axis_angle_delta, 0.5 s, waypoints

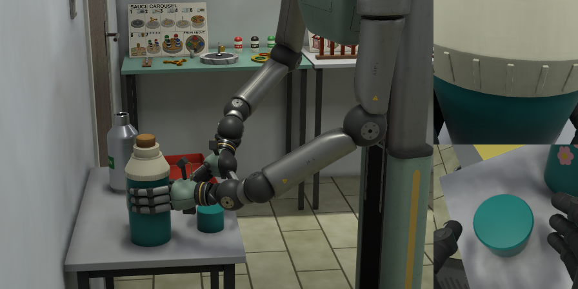R 403 -27 75, 44 69 -57, 84 -54 -1, 90, tips 0 -55 145, 23 52 147, 0 52 147, -23 52 147. L 582 3 127, 81 -58 -9, -59 -81 0, 95, tips 0 58 145, 23 -54 147, 0 -55 147, -23 -55 147. Base. Camera 838 1660 801, -25 -92 -31, -96 26 -2

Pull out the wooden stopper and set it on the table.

right position: 2.2 -3.9 8.0; rotation: -0.92 0.16 0.36 13.9; gripper: 9.0; thumb: 0.0 0.0 0.0; index: 0.0 0.1 0.0; middle: 0.0 0.1 0.0; ring: 0.0 0.1 0.0
left position: 0.0 0.0 0.0; gripper: 8.0; thumb: 0.0 -3.4 -0.1; index: 0.0 2.0 0.0; middle: 0.0 2.1 0.0; ring: 0.0 2.1 0.0
base: 0.0 0.0 0.0
